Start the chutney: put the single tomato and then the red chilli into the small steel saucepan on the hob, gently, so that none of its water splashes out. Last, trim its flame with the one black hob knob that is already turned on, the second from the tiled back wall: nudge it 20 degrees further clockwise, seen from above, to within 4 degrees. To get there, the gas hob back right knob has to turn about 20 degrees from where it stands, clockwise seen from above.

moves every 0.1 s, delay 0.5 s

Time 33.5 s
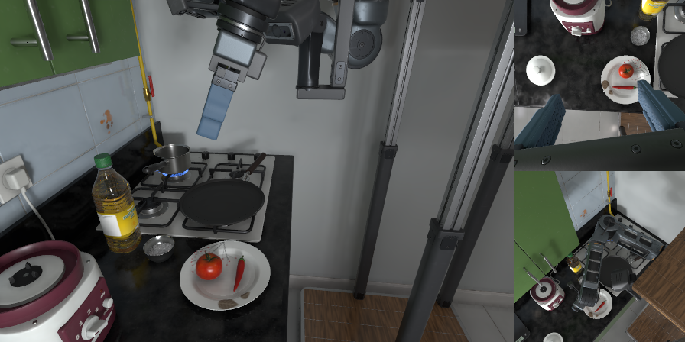C528 R481545358459591498491498600094e470491442

R500548519499498504500
R502549520499499503500
R504550519499499502500
R505551517499498502500
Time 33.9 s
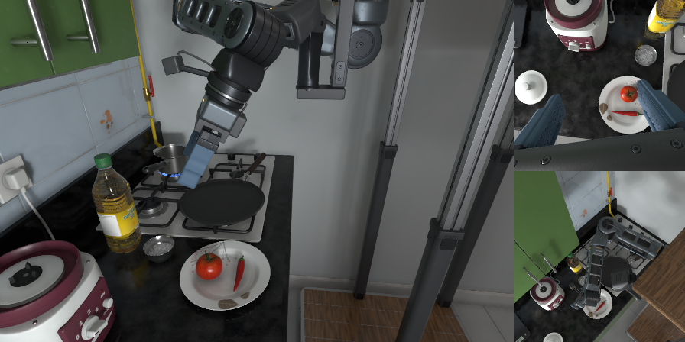C528 R471566362448585495486498599094e467501446

R507549516499497502500
R511547516498497503500
R515541516498497503500e502530504
R514532513498497502500e502521502
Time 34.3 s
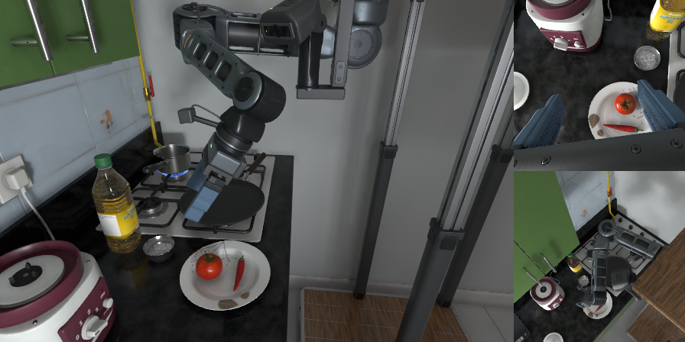C528 R470584368443582493484498599094e466510449

R510521509499498502500
R505511505500499501500
hold
hold
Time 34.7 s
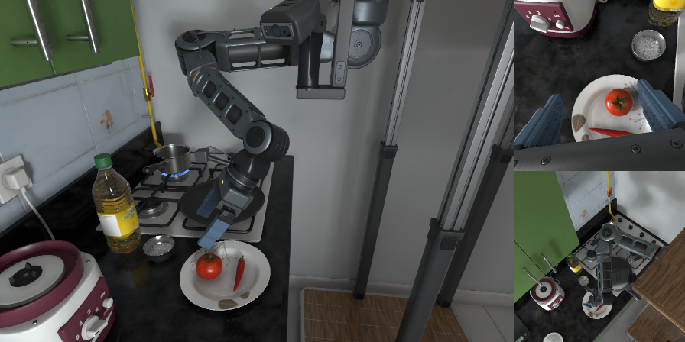C528 R473606375441580489480499598094e465525453

hold
hold
hold
R502496501
